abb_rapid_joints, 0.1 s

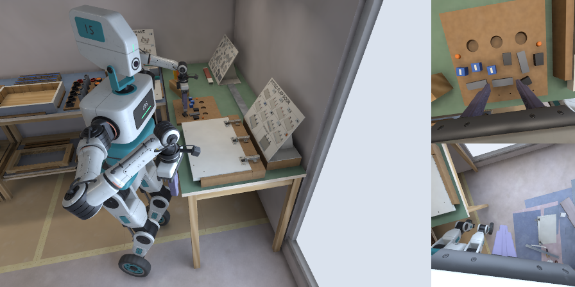R joints 97 68 -68 112 104 -115 47, 379 -340 279, 0 0 -100, 0 -100 0, 0. L joints 83 130 -101 113 -92 73 7, 134 593 51, 0 0 -100, 40 -92 0, 73. Torso joints 375. Base. Camera 636 -933 1028, -14 76 -64, 98 19 1
T_ROB_R: MoveAbsJ [97.4,68.3,-68.3,111.6,103.8,-115.3,46.8], vmax, fine, tool0;
T_ROB_R: g_MoveTo 0.0;
T_ROB_L: MoveAbsJ [82.6,129.9,-101.4,113.3,-92.4,72.7,6.7], vmax, fine, tool0;
T_ROB_L: g_MoveTo 72.8;
Set_torso [375.0];
Set_base [0.0,0.0,0.0];

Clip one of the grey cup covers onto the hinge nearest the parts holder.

T_ROB_L: MoveAbsJ [82.7,129.9,-102.0,113.3,-92.6,71.9,6.7], vmax, fine, tool0;
Set_base [-0.1,0.0,0.0];
